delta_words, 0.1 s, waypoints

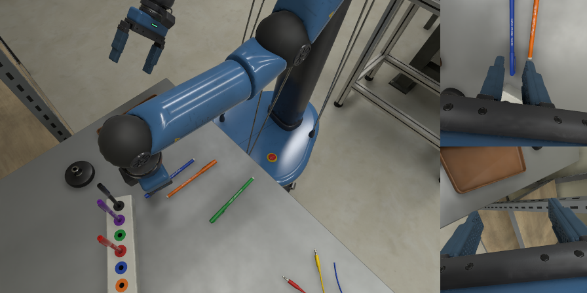R -224 544 559, -45 64 -62, -57 -74 -36, 94. L -132 574 252, 0 98 18, 52 16 -84, 28. Camera 651, 0 87 50, 100 0 0

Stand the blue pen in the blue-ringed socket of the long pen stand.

R down 1 tipaway 0 L right 2 down 13 away 15 tipnear 1 ccw 6 tipright 9
